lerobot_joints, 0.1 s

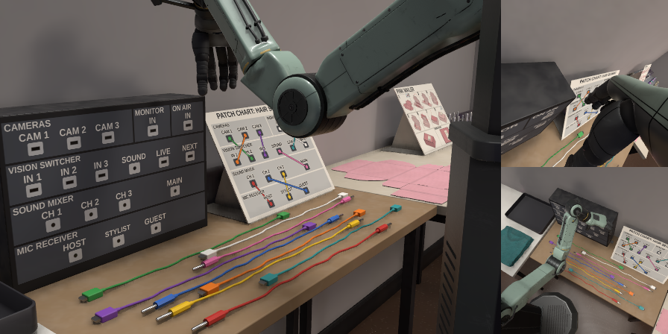R joints -58 48 93 -34 -115 36, 509 504 1127, 0 0 -100, 100 0 0, 115, tips 19 -13 148, 27 125 149, 5 126 150, -16 126 145. Torso joints 644. Base. Camera -597 243 1205, 96 15 -22, 16 -99 0
{"j1.pos": -57.7, "j2.pos": 48.0, "j3.pos": 93.1, "j4.pos": -34.2, "j5.pos": -114.5, "j6.pos": 35.8, "grip.pos": 100, "thumb_x.pos": 19.4, "thumb_y.pos": -12.8, "thumb_z.pos": 147.5, "index_x.pos": 27.3, "index_y.pos": 125.1, "index_z.pos": 149.1, "middle_x.pos": 5.1, "middle_y.pos": 125.7, "middle_z.pos": 149.9, "ring_x.pos": -16.2, "ring_y.pos": 126.1, "ring_z.pos": 145.4, "t1.pos": 644.1, "forward.pos": 0.0, "left.pos": 0.0, "turn_left.pos": 0.0}

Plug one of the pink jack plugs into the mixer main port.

{"j1.pos": -57.7, "j2.pos": 48.5, "j3.pos": 93.2, "j4.pos": -34.3, "j5.pos": -115.1, "j6.pos": 35.3, "grip.pos": 100, "thumb_x.pos": 19.3, "thumb_y.pos": -12.8, "thumb_z.pos": 147.6, "index_x.pos": 27.3, "index_y.pos": 125.1, "index_z.pos": 149.1, "middle_x.pos": 5.1, "middle_y.pos": 125.7, "middle_z.pos": 149.9, "ring_x.pos": -16.3, "ring_y.pos": 126.1, "ring_z.pos": 145.5, "t1.pos": 617.9, "forward.pos": -0.1, "left.pos": 0.0, "turn_left.pos": 0.0}
